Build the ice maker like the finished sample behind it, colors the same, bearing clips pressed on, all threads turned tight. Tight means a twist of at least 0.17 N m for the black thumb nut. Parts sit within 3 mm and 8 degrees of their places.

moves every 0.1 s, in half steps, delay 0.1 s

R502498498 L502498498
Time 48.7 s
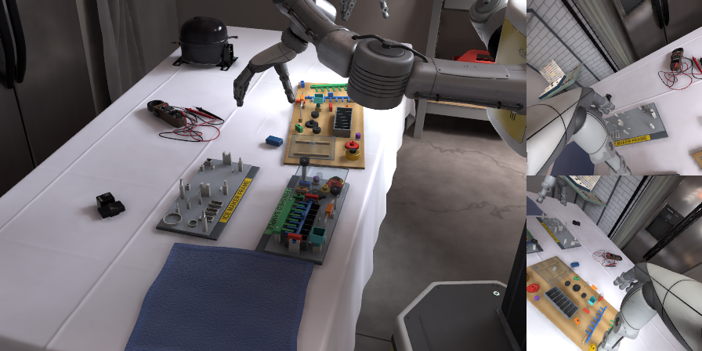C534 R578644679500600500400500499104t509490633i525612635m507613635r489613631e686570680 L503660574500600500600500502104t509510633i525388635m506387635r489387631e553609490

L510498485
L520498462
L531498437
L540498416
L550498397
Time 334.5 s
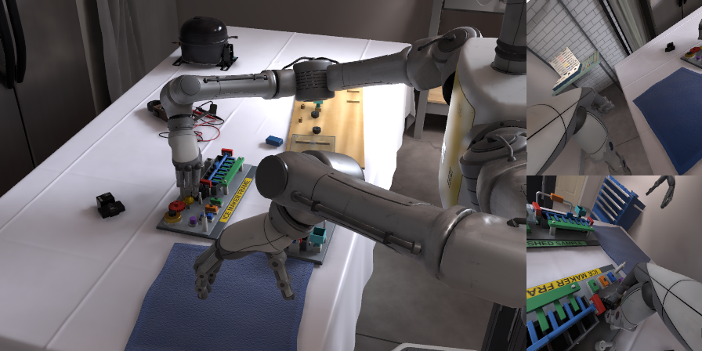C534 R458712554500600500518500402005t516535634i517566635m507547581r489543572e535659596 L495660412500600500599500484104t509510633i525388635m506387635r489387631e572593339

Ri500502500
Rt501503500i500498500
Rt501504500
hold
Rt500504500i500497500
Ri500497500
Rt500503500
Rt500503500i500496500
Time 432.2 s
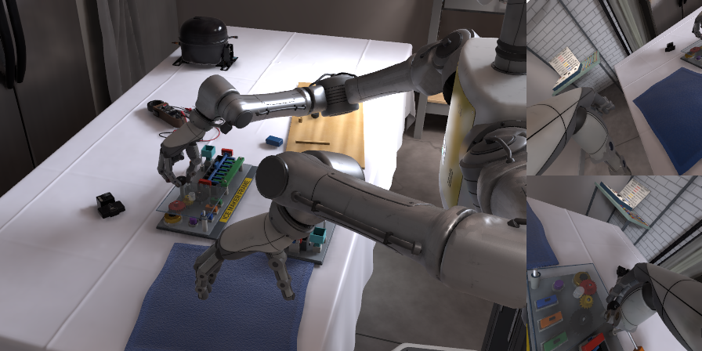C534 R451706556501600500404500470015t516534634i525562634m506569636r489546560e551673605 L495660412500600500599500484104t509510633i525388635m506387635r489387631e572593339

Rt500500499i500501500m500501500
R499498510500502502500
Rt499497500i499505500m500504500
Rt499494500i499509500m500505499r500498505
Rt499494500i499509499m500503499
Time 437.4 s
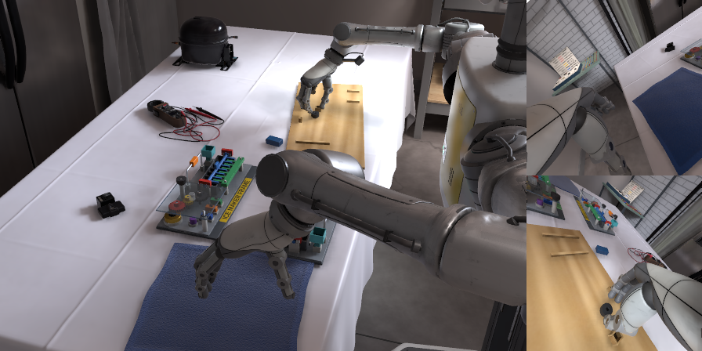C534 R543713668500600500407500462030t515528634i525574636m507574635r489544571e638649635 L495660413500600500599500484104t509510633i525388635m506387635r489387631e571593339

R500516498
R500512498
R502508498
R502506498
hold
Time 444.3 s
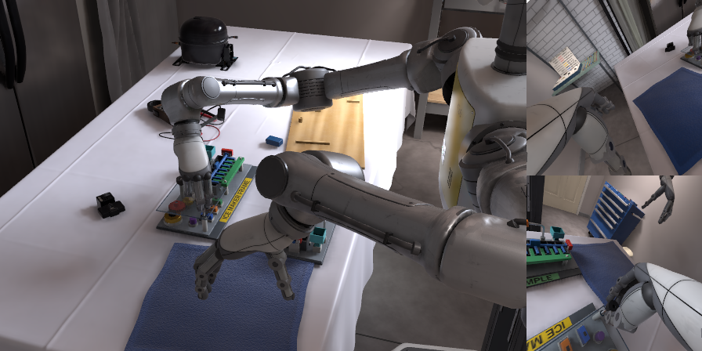C534 R467700523501600498521498402016t516533634i525564635m507567635r489546560e533663590 L495660412500600500599500484104t509510633i525388635m506387635r489387631e572593339

R502510502t499513496
R502510502t499513496
R502510500t499513496
R502510502t499513496
R502496502t499513497
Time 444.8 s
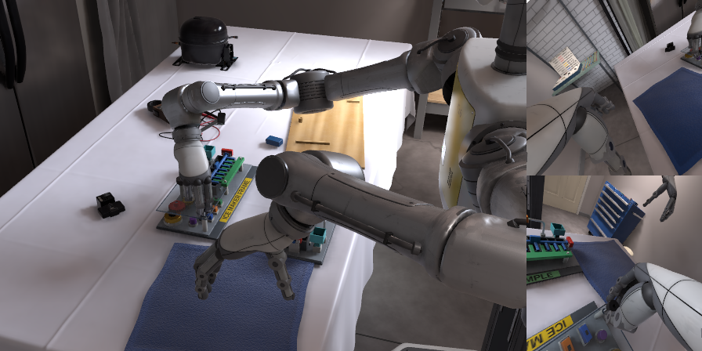C534 R467703523501600498521498402015t516534634i525564635m506567635r489546560e533664589 L495660412500600500599500484104t509510633i525388635m506387635r489387631e572593339

R502496502t499513496
Rt498513496
Rt498513496
Rt498513496
Rt498513496
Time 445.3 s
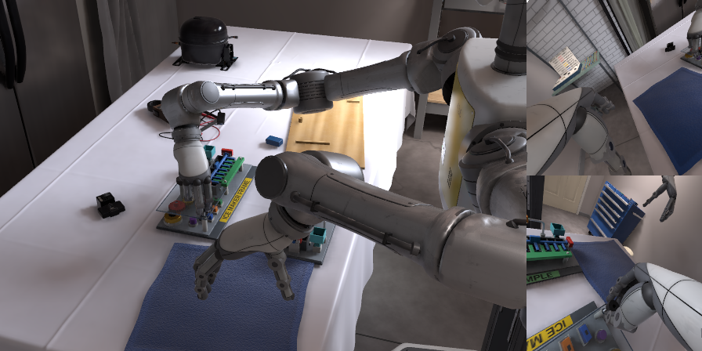C534 R467702523501600498521498402015t516534634i525564635m506567635r489546560e533664589 L495660412500600500599500484104t509510633i525388635m506387635r489387631e572593339

Rt498513496
R502494502t498513496
R504486502t498513496
R504482502t498513496
R502484500t498513496
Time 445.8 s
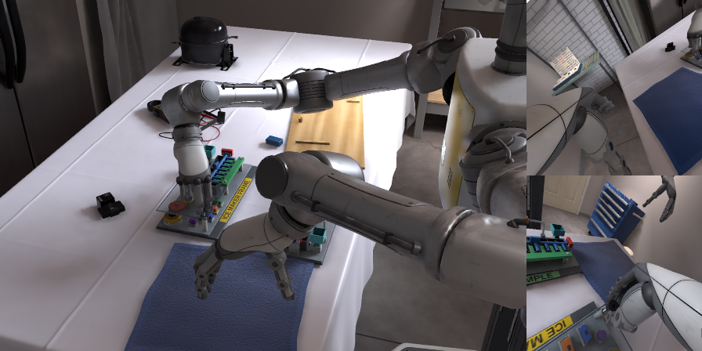C534 R467701523501600498521498402015t516534634i525564635m506567635r489546560e533663589 L495660412500600500599500484104t509510633i525388635m506387635r489387631e572593339

R502492500t498513496
Rt498513496
Rt497513496
Rt497513496
Rt497513496
Rt497513496
Rt497513496
Rt497513496
Rt497513496
Rt497513496
Rt497513496
Rt497513496
R502498502t497513496
R502498504t496513496
Rt496513496
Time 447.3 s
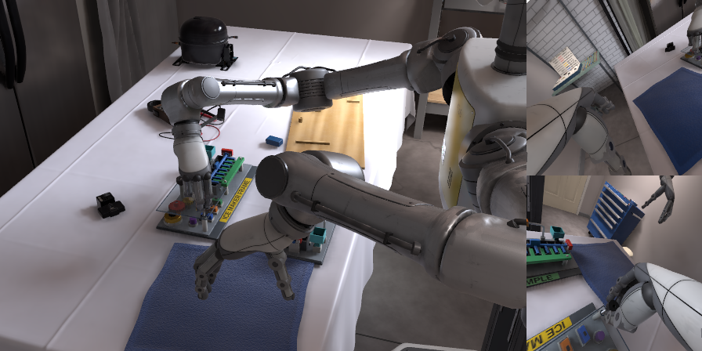C534 R467700523501600498521498402015t516534634i525564635m506567635r489546560e533663590 L495660412500600500599500484104t509510633i525388635m506387635r489387631e572593339

Rt496513496
Rt496513496
Rt496513496
R504500500t496512496
R504504502t496512496
R504508502500498500500t496513496
R502506502t496513496
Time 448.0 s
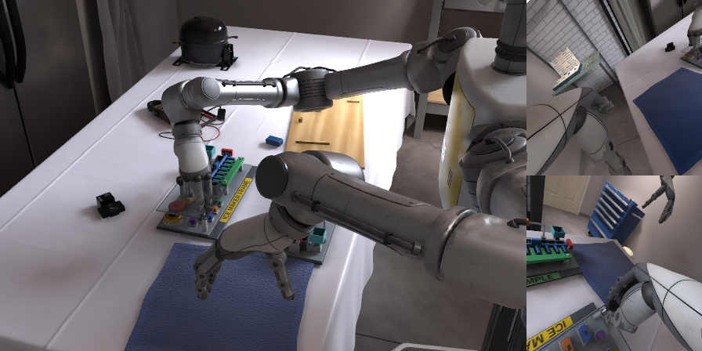C534 R467701524501600498521498402015t516534634i525564635m506567635r489546560e533663590 L495660412500600500599500484104t509510633i525388635m506387635r489387631e572593339

R502504502t496513496
Rt496513496
Rt495513496
Rt495513496
Rt495513496
Rt495513496
R502502500t495513496
R502504500t495513496
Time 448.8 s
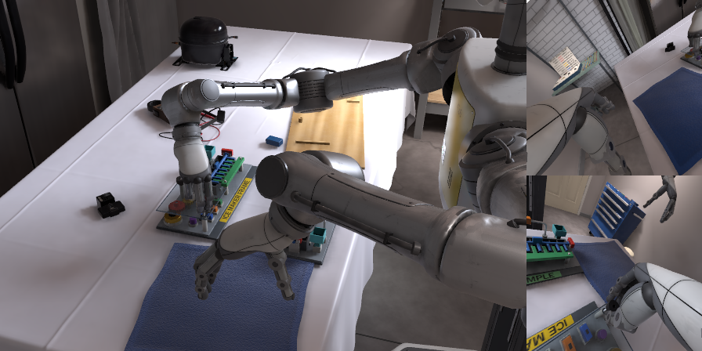C534 R467702524501600498522498402015t516534634i525564635m506567635r489546560e533663590 L495660412500600500599500484104t509510633i525388635m506387635r489387631e572593339

R502506500t495513496
R502506502t495513496m501492496
R504506502t495513496
R504508502t495513497
R502506502t495513496m500493497
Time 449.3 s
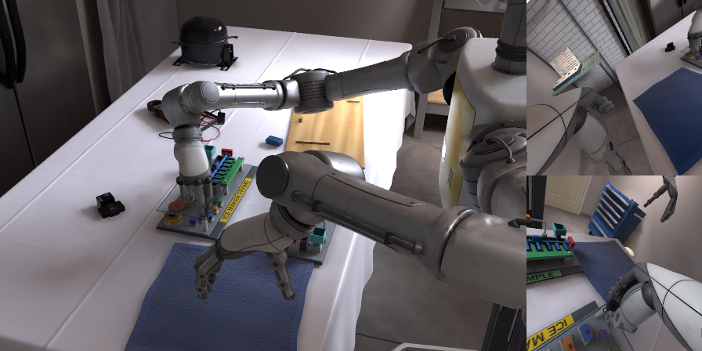C534 R467703524501600498522498403015t516533634i525564635m507567634r489546560e533664589 L495660412500600500599500484104t509510633i525388635m506387635r489387631e572593339

Rt495513496m500493498
R504502502t495513496
Rt495513496
R504502500t495513496
R502500502t495513496
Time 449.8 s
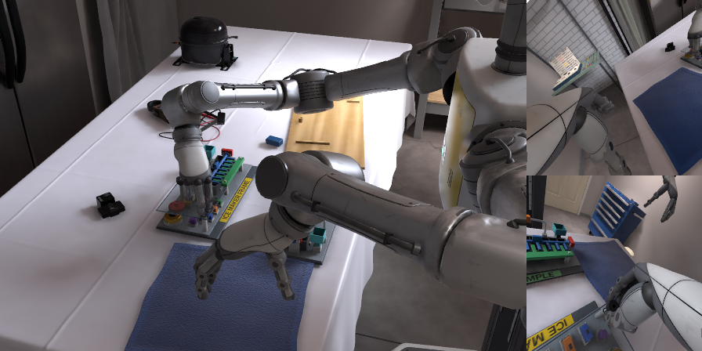C534 R467703524501600498522498403016t516533634i525563635m507567635r489546560e533664589 L495660412500600500599500484104t509510633i525388635m506387635r489387631e572593339

Rt495513496
Rt495513496
R504498504t495513496
Rt495513496
R502502504t495513496
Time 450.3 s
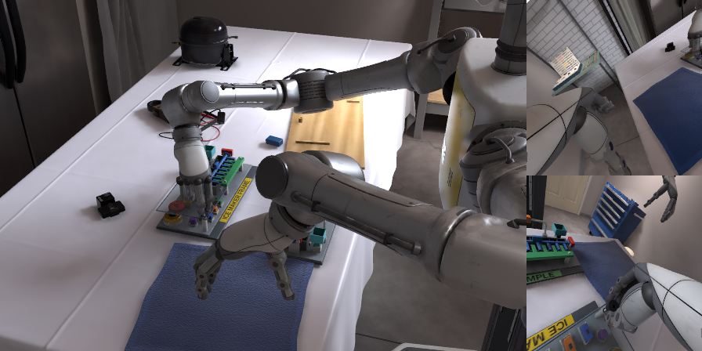C534 R467702524501600498522498402016t516533634i526564635m507567635r489546560e533664589 L495660412500600500599500484104t509510633i525388635m506387635r489387631e572593339

R502504502t495513496m500492497
R502506500t495513496
Rt495513496
R502504502t495513496m500493497
R504502502t495513496
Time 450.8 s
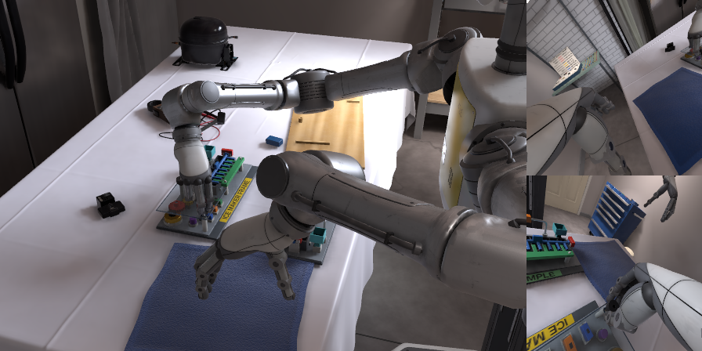C534 R467703524501600498522498403016t516533634i526563635m507566635r489546560e533664589 L495660412500600500599500484104t509510633i525388635m506387635r489387631e572593339

R506500501t495513496
Rt495513496
R504500498t495514496i499496499
R502500496t495514496
R504502498t495514496
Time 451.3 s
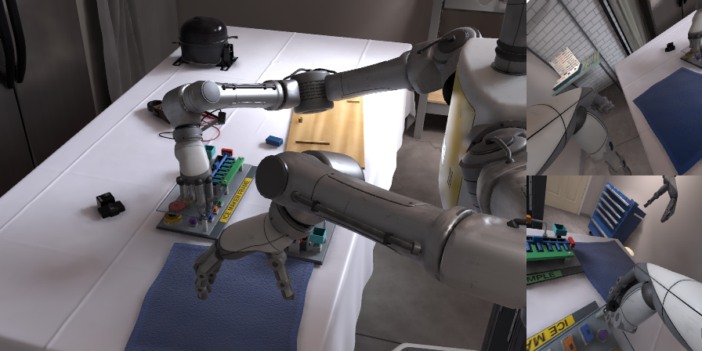C534 R467703524501600498522498402016t516533634i526564635m507567635r489546560e533664590 L495660412500600500599500484104t509510633i525388635m506387635r489387631e572593339

Rt495513496i498495498
R502502502t495513496
R500502500t495513496
R500504500t495513496
R502506502t495513496
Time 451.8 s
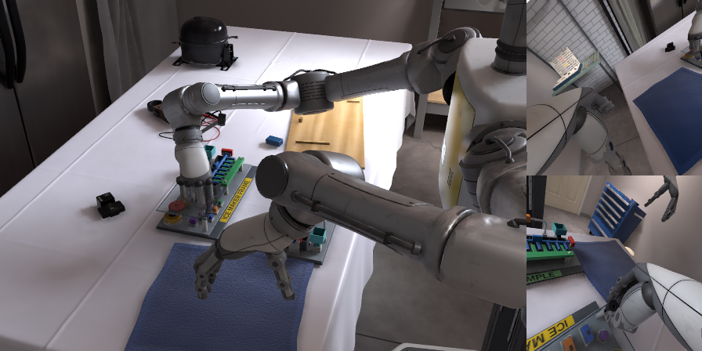C534 R467703524501600498522498403016t516533634i525564635m507567635r489546560e533664589 L495660412500600500599500484104t509510633i525388635m506387635r489387631e572593339

R502508502t495513496
R502506500t495513496
R502506500t495513496
R502506500t495513496
R502506502t495513496
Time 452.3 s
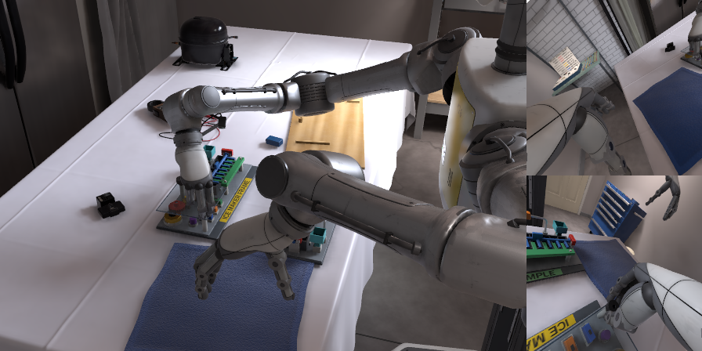C534 R467705524501600498522498403016t516533634i525564635m507567635r489546560e534665589 L495660412500600500599500484104t509510633i525388635m506387635r489387631e572593339

R502506502t495513496
Rt495513496
R502506502498500498500t495513496i499495499
R502508502t495513496m500493498
Rt495513496
Rt495513496
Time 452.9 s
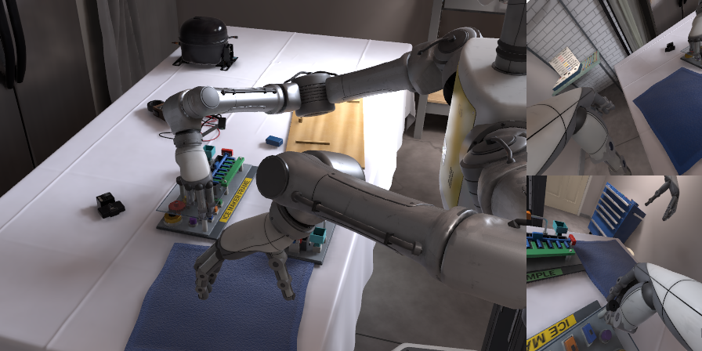C534 R467706524502600497522497403016t516533634i525564635m507567635r489546560e534666589 L495660412500600500599500484104t509510633i525388635m506387635r489387631e572593339

R502506502t495513496
Rt495513496
R502500502t495513496
Rt495513496
Rt495513496
Rt495513496m500492497
Rt495513496
R502498502t495513496
Rt495513496
Rt495513496m500493497
Rt495513496m500492497
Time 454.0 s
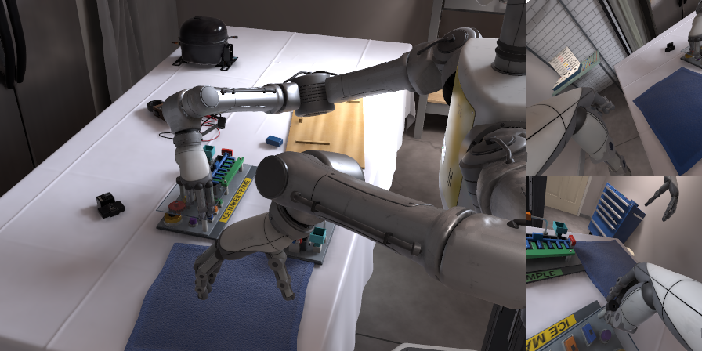C534 R467705524502600497522497403017t516533634i526565635m507568635r489546560e534665589 L495660412500600500599500484104t509510633i525388635m506387635r489387631e572593339

Rt495513496
Rt495513496
Rt495513496m500493497
Rt495513496
Rt496511497m500494498
Rt498504499i499498499m500497499
R502500500t500499500i500501500m500500501
Rm500501500
Rt500499500i500501500
Ri500501500m500501499
R502500502t500498500i500502500m500502500
Rt499495500i500507500m500506500r500499502
Rt499495500i499509500m500506500r500499506
Rt499497500m500504500r500497507
Rt500500501i500502500m500501500r500498507
R500498500502500502500t500501500m500499500r500499505
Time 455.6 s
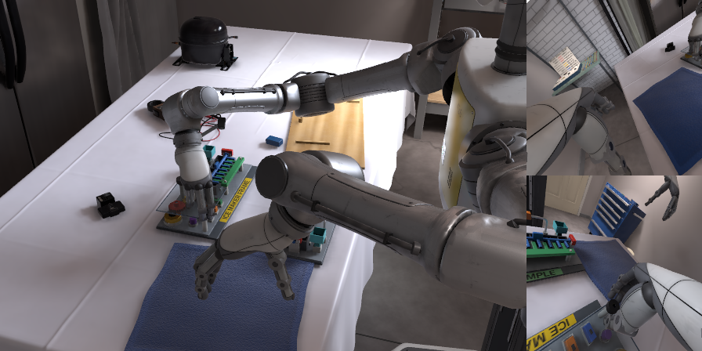C534 R467706524502600497522497403031t515527634i525575635m507575635r489545565e534666589 L495660412500600500599500484104t509510633i525388635m506387635r489387631e572593339

R498498500506500505500r500500504
R497498506
R496498516
R487498513
R475498503
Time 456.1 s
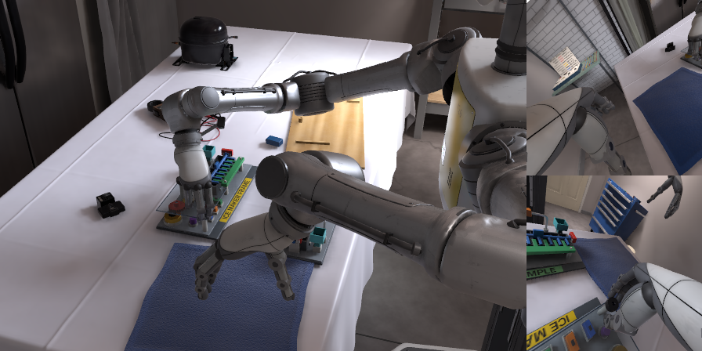C534 R466706525500600500522500402030t515528634i526574635m507574635r489543571e533665589 L495660412500600500599500484104t509510633i525388635m506387635r489387631e572593339

R469498505i499496499
R472498515
R478498516i499493499
R483498508i499493499
R503498472i499493499
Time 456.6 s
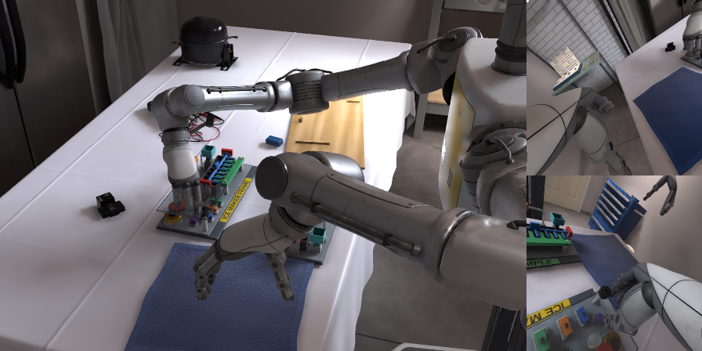C534 R459706527500600499522499402031t515528634i526577636m507574635r489543571e530662585 L495660412500600500599500484104t509510633i525388635m506387635r489387631e572593339

R530498433i500499500
R537498440i500502500
R529498477
R521498512
R517500528
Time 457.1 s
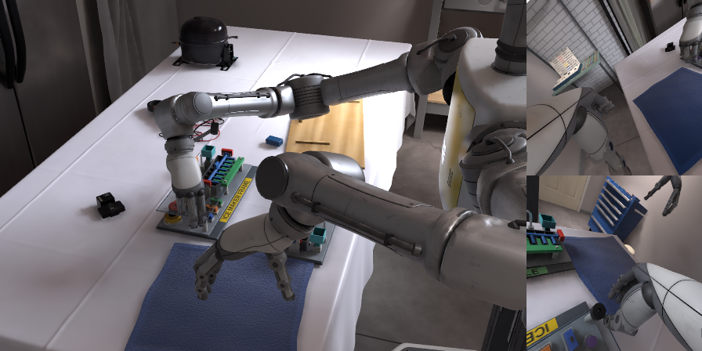C534 R463706517500600500522500403029t515528634i525573635m507574635r489543571e530664583 L495660412500600500599500484104t509510633i525388635m506387635r489387631e572593339

R523500527
R532498516t500501500
R534498500
R532498487
R528498487t501506499
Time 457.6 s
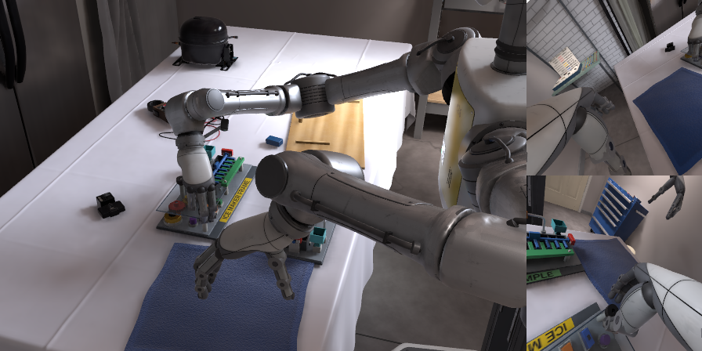C534 R469706521499600500522500402034t514523635i525573635m507574635r489543571e534667589 L495660412500600500599500484104t509510633i525388635m506387635r489387631e572593339

R525500495t502509499
R515500532t502511499
R506498575
R496498570t500501500
R489498529t500497500
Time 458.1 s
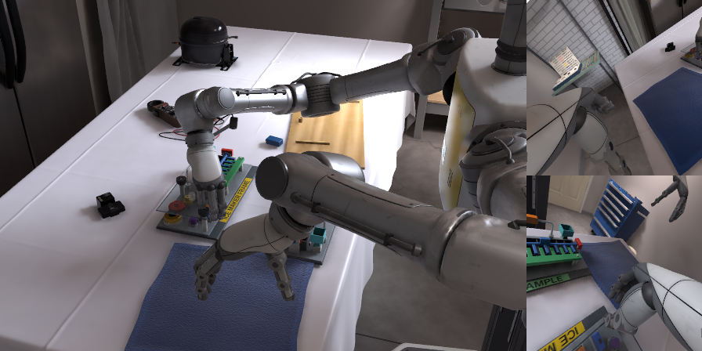C534 R473706526500600500522500403027t515531634i525573635m507574635r489543571e538668594 L495660412500600500599500484104t509510633i525388635m506387635r489387631e572593339

R485498490
R485498474
R465498474
R438498479m498499500
R438498495
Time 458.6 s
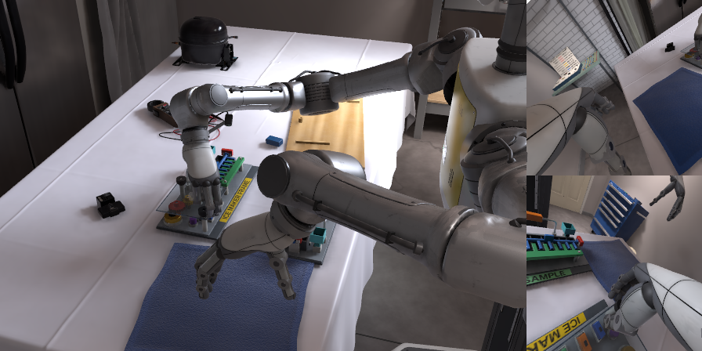C534 R469706527500600499523499403031t515528634i525573635m508578636r489543571e535666591 L495660412500600500599500484104t509510633i525388635m506387635r489387631e572593339

R458498511i500498500m499496499
R476498517i500495500m500499500
R483496508i500494500
R503496470i500495499
R528498431i500499500
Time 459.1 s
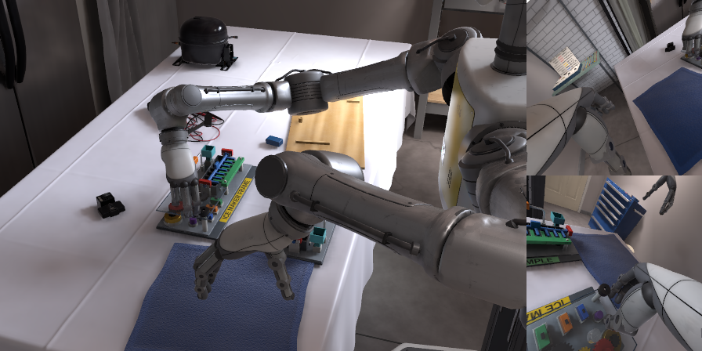C534 R458706527500600499522499402029t515528634i526574636m507573635r489543571e529662584 L495660412500600500599500484104t509510633i525388635m506387635r489387631e572593339

R537500440i500501500
R531498479
R521498514e510500519
R517498528
R523498525
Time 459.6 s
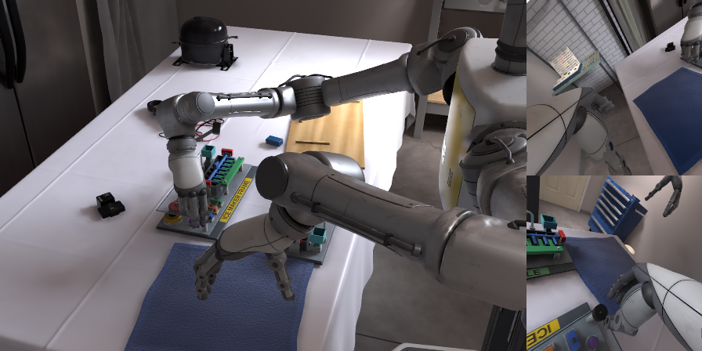C534 R464706518499600500522500402030t515527634i526573636m507573635r489543571e531665584 L495660412500600500599500484104t509510633i525388635m506387635r489387631e572593339

R532498516
R534498500t500502500
R532500487t501504500
R528498487t501506500
R525500493t502509499
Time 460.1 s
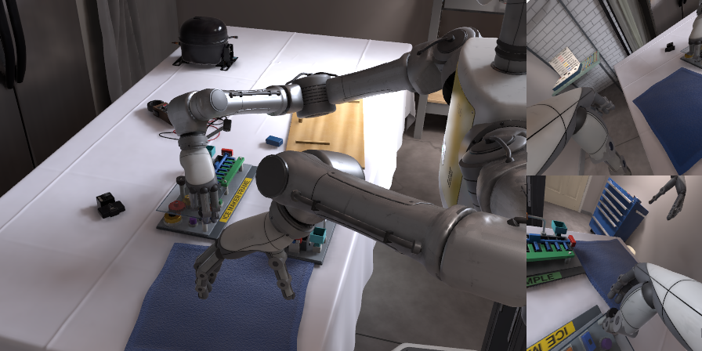C534 R470706521499600500522500402036t514521635i526573636m507573635r489543571e535667589 L495660412500600500599500484104t509510633i525388635m506387635r489387631e572593339

R516500498t502511499
Rt502509499
Rt500501500
Rt500497500
R502498504
